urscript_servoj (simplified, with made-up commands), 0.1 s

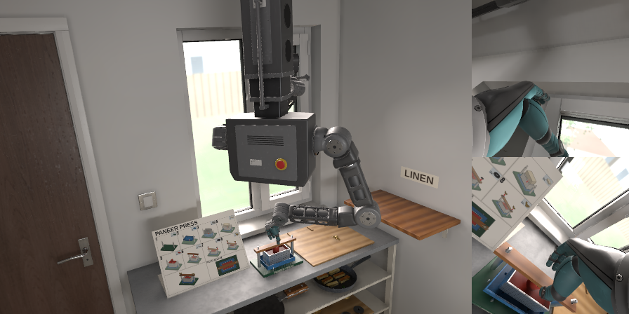R joints 6 27 -99 118 -33 -73 50, 109 47 139, 15 -11 -98, 65 76 1, 42, tips 15 18 125, 24 75 125, 6 75 125, -10 40 66. L joints 72 -1 -44 112 -75 -90 53, 463 116 970, 85 52 13, 36 -36 -86, 96, tips 15 12 123, 21 -106 124, 4 -106 125, -13 -107 122. Torso joints 629. Base. Camera -1213 -425 982, 86 42 -28, 42 -90 -7
right: servoj([0.1115, 0.4700, -1.7196, 2.0598, -0.5730, -1.2803, 0.8725])
right: rq_move(143)
right: set_thumb([0.015, 0.018, 0.125])
right: set_index([0.024, 0.075, 0.125])
right: set_middle([0.006, 0.075, 0.125])
right: set_ring([-0.010, 0.040, 0.066])
left: servoj([1.2587, -0.0141, -0.7670, 1.9514, -1.3148, -1.5766, 0.9323])
left: rq_move(0)
left: set_thumb([0.015, 0.012, 0.123])
left: set_index([0.021, -0.106, 0.124])
left: set_middle([0.004, -0.106, 0.125])
left: set_ring([-0.013, -0.107, 0.122])
set_torso([0.629])
set_base([0.000, 0.000, 0.0000])

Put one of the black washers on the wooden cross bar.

right: servoj([0.1239, 0.4688, -1.7287, 2.1003, -0.5610, -1.3200, 0.8577])
right: set_thumb([0.015, 0.018, 0.124])
right: set_index([0.024, 0.076, 0.125])
left: servoj([1.2570, -0.0133, -0.7680, 1.9524, -1.3159, -1.5772, 0.9332])
set_torso([0.630])
set_base([0.000, 0.000, -0.0001])
